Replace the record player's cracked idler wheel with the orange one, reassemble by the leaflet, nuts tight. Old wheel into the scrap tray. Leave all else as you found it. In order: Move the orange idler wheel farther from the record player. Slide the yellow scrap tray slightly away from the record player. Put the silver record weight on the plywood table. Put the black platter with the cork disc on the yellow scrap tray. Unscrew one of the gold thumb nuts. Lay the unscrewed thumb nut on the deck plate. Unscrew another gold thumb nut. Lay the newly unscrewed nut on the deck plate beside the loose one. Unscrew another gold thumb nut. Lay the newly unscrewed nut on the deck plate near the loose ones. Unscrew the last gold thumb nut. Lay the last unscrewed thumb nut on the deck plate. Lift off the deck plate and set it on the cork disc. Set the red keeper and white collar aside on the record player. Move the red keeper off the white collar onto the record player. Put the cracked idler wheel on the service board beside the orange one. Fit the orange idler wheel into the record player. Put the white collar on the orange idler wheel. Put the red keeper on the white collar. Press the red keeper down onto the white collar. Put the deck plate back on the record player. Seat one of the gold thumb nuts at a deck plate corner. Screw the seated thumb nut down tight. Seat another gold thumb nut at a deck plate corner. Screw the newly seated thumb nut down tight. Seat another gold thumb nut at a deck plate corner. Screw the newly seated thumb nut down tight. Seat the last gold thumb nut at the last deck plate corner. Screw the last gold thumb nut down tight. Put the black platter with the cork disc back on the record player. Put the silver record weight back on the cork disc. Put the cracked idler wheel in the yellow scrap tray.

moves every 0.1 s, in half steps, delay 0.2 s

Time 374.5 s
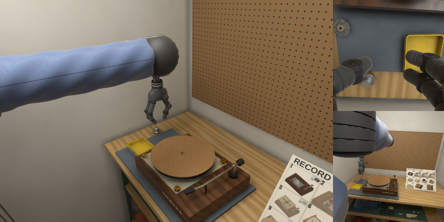C528 R483650519499600499417498444048t500464677i515534678m485534678e489541415

R480510615
R476522610
R482534587
R484550562
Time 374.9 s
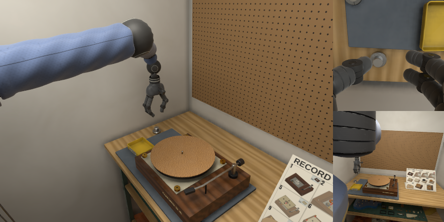C528 R478652542499600499417499444048t500464677i515534678m485534678e469533440

R489562538
R492570519
R497574505
R497574498
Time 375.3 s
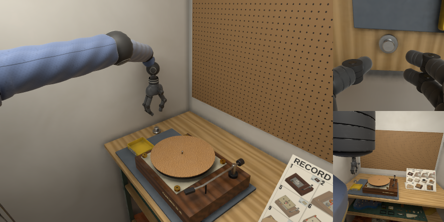C528 R476661557499600499417498444048t500464677i515534678m485534678e450544455

R498566496
R496556499
R496536499
hold
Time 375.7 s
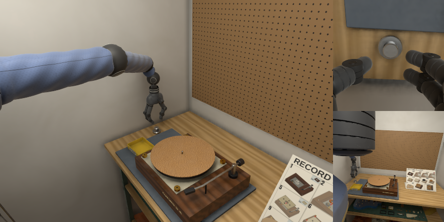C528 R476676558499600499417499444048t500464677i515534678m485534678e444556459

hold
hold
hold
hold
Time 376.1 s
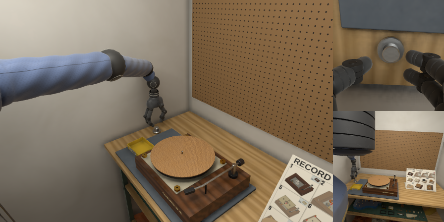C528 R476681558500600500417499444048t500464677i515534678m485534678e442559459

hold
R498500496
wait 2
R498500496t500501500i500499500m500499500
R498512496t500505500i500495500m500495500
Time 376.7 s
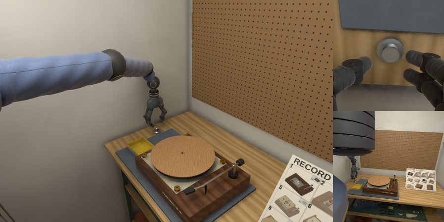C528 R476681558500600500417500444048t500464677i515534678m485534678e443559459

R499526494
R497534493t500505500i500495500m500495500
R499534494t500505500i500495500m500495500
R496530495t500505500i500495500m500495500
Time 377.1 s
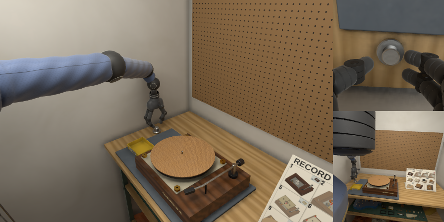C528 R476683558500600500417500444041t500468677i515531678m485531678e442561459

R496524495t500505500i500495500m500495500
R499514494t500505500i500495500m500495500
Rt500505500i500495500m500495500
Rt500505500i500495500m500495500
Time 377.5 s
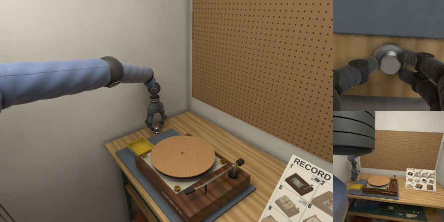C528 R476690557499600500417499444029t500474677i515526678m485525678e439566460

Rt500500499i500495500m500500499
Rt500504498i500498499m500496498
Rt500511496i500493497m500491497
Rt500514496i500492497m500489497
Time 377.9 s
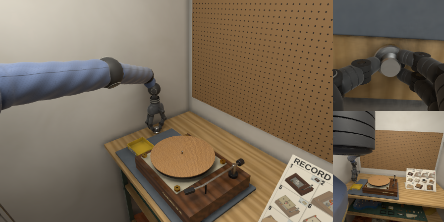C528 R476690557500600500417500444024t500476677i515521678m485523679e439567460

Rt500513496
Ri500492497
R497498498
R497494498
R497486498
R498470496t500513495i500491497m500489496
R499452494t500514495i500490497m500487496
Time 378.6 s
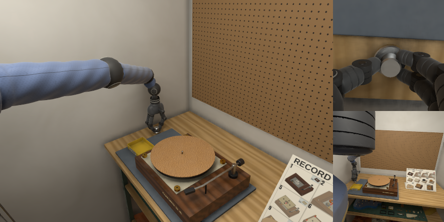C528 R476690557500600500417499444021t500478676i515521678m485523678e439566460

R505428489t500516494i500489496m500486495
R511410481t500517493i500488496m500485495
R512398475
R512398467
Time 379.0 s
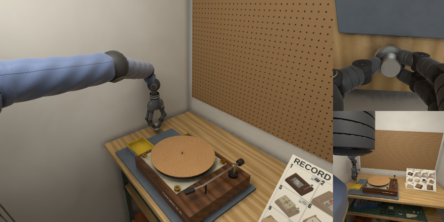C528 R477681556500600500417500444021t500478676i515520678m485523678e447558456

R518406449
R522422428
R526448409
R526472397
